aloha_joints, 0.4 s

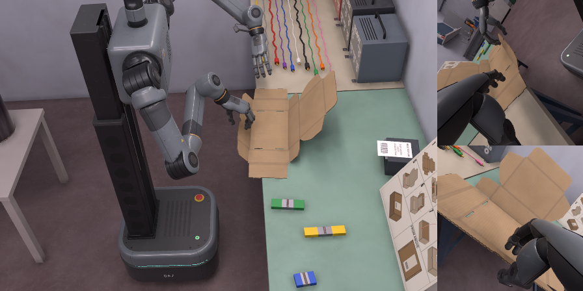R joints 20 36 -74 131 -8 -97 85, 370 -21 862, -1 0 -100, 100 -7 -1, 37, tips 17 19 124, 26 73 125, 6 73 125, -15 73 121. L joints 39 92 -77 96 -33 42 55, 471 324 869, 27 -2 -96, 4 100 -1, 96, tips 17 37 106, 32 -130 106, 6 -131 107, -20 -131 104. Torso joints 682. Base. Camera 404 -1509 2181, -6 72 -69, 100 1 -7
[0.687, 1.606, -1.343, 1.681, -0.572, 0.735, 0.968, 1.00, 0.017, 0.037, 0.106, 0.032, -0.130, 0.106, 0.006, -0.131, 0.107, -0.020, -0.131, 0.104, 0.352, 0.620, -1.290, 2.281, -0.142, -1.698, 1.488, 0.38, 0.017, 0.019, 0.124, 0.026, 0.073, 0.125, 0.006, 0.073, 0.125, -0.015, 0.073, 0.121, 0.682, 0.000, 0.000, 0.000]

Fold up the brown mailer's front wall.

[0.687, 1.606, -1.343, 1.680, -0.572, 0.735, 0.968, 1.00, 0.017, 0.037, 0.106, 0.032, -0.130, 0.106, 0.006, -0.131, 0.107, -0.021, -0.131, 0.104, 0.360, 0.622, -1.266, 2.200, -0.120, -1.614, 1.482, 0.27, 0.017, 0.024, 0.124, 0.025, 0.064, 0.125, 0.006, 0.066, 0.125, -0.015, 0.065, 0.121, 0.682, 0.000, 0.000, 0.000]
